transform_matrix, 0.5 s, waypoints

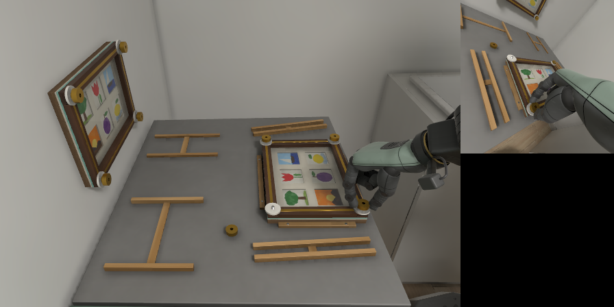R 377 259 834, 2 0 -100, 100 -6 2, 0, tips 7 43 149, 33 70 150, 8 54 84, -14 50 75. Base. Camera 186 765 1306, 63 -52 -58, -66 -75 -4
matrix: 0.059 0.998 0.024 0.377 0.998 -0.059 0.002 0.259 0.003 0.024 -1.000 0.834; gripper: 0.000; thumb: 0.007 0.043 0.149; index: 0.033 0.070 0.150; middle: 0.008 0.054 0.084; ring: -0.014 0.050 0.075
base: 0.000 0.000 0.000

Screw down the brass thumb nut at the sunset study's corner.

matrix: 0.059 0.998 0.024 0.377 0.998 -0.059 0.001 0.259 0.003 0.023 -1.000 0.834; thumb: 0.022 0.050 0.146; index: 0.022 0.064 0.147; middle: 0.008 0.054 0.083; ring: -0.014 0.050 0.074
